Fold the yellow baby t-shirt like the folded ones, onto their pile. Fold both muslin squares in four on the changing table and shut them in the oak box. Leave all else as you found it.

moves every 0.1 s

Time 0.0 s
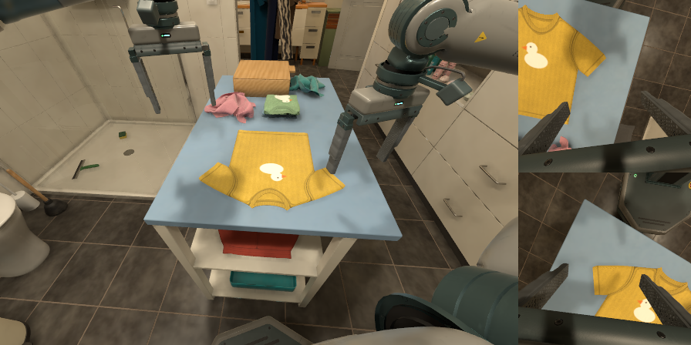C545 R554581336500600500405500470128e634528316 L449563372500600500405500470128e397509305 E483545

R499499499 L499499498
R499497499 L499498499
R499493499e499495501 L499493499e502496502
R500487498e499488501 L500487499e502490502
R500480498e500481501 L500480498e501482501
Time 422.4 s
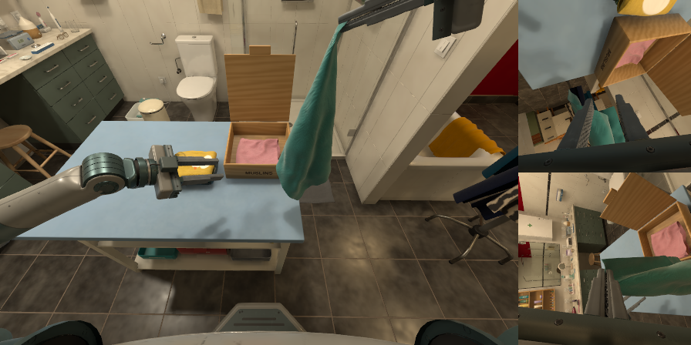C550 R533526360428547551539588473002e649526284 L467612347575547546465470589040e345593271 E500550

R500499499510494494500
R501499499513491492500
R501499499514490491500
R501499499514490491500
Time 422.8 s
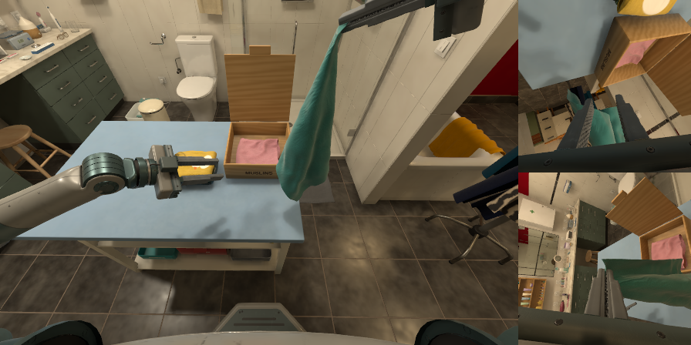C550 R534526360427546550548587490002e649527284 L467612347575547546465470589040e345593271 E500550

R501499500515490491500
R501499500515490491500e501503500
R501499499515490492500
R501499499515490492500
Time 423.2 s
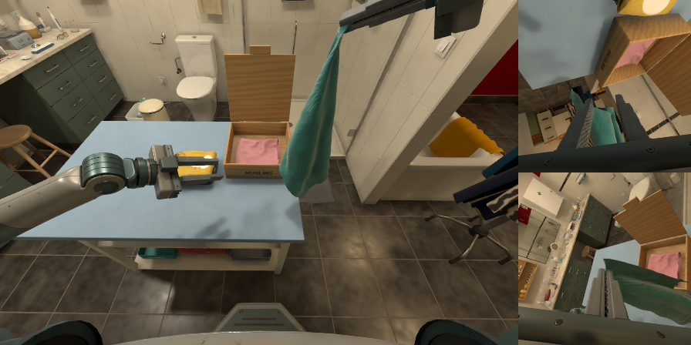C550 R534527361426545550557581511002e650528284 L467612347575547546465470589040e345593271 E500550

R501499499514490492500
R501499499514490491500
R500499499514491491500
R500499499515491491500
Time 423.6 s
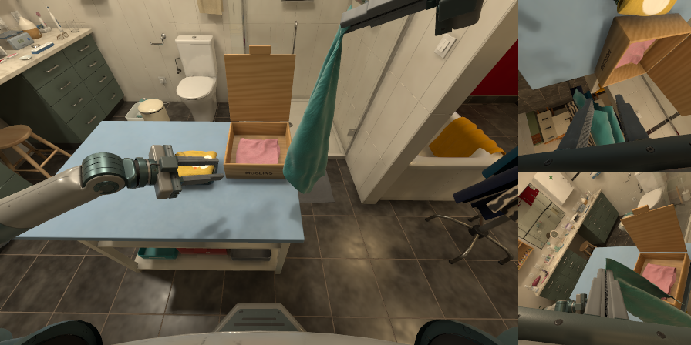C550 R534527361425544549562572531002e650530284 L467612347575547546465470589040e345593271 E500550

R500499499515490491500
R501499499515490491500
R501500499515491492500
R501499499515491492500
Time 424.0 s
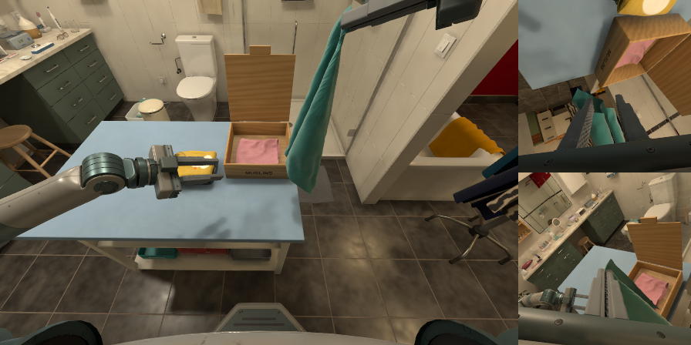C550 R535527361424543548565558550002e650532285 L467612347575547546465470589040e345593271 E500550

R501499499515491492500
R501498499515491491500
R501499499515491492500
R501499499515491492500e501502499
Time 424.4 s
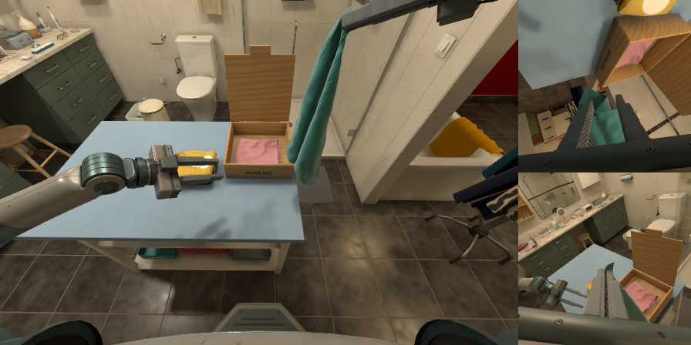C550 R535526361423542548563542565002e650533285 L467612347575547546465470589040e345593271 E500550

R501499499515491492500
R501499499515492492500
R501498499516492492500
R501499499515491492500
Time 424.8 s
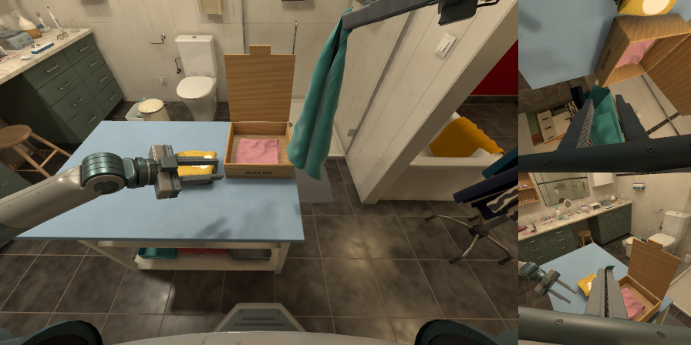C550 R535526361422541547559523577002e651534285 L467612347575547546465470589040e345593271 E500550

R501499499515491491500
R501499499515491491500
R500499499515492492500
R500499498510494495500
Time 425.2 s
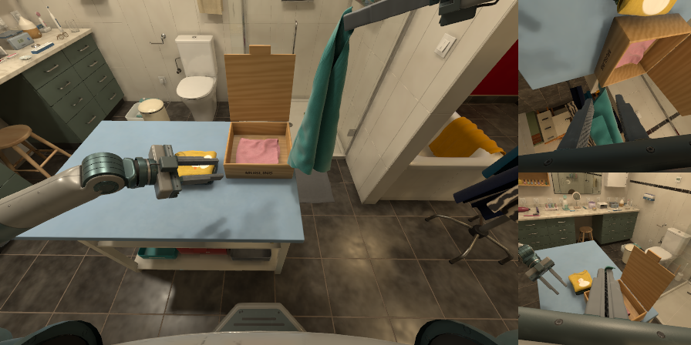C550 R536526361422541547553505585002e651535285 L467612347575547546465470589040e345593271 E500550

hold
R500499498502499499500
hold
hold
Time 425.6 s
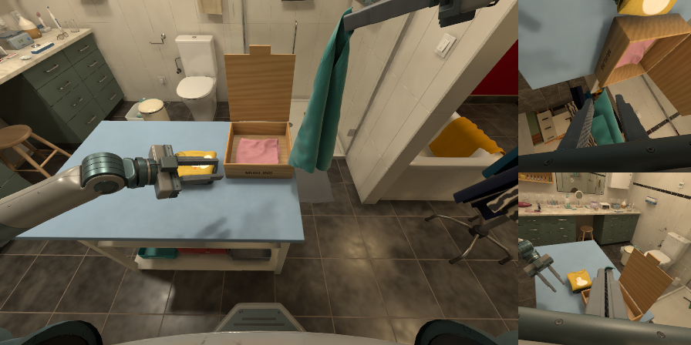C550 R536526361421541546551500586002e651536285 L467612347575547546465470589040e345593271 E500550

hold
hold
hold
hold
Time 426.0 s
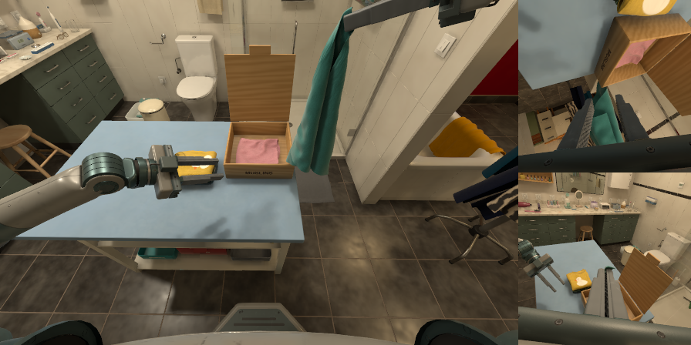C550 R536526361421541546551500586002e651536285 L467612347575547546465470589040e345593271 E500550

hold
hold
hold
hold
